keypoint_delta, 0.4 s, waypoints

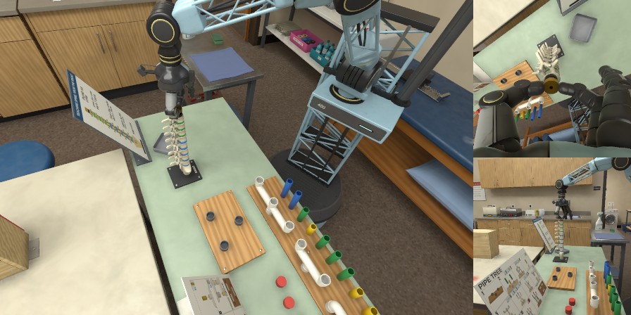R -156 551 639, 0 100 0, 7 0 100, 22, tips 0 -25 157, 30 95 176, 0 20 160, -30 95 176. Base. Camera 934, 6 78 62, 100 -8 0

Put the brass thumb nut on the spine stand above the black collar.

R502498500485499521511499481t500513494i500500500m500480489r500500499 B500500500
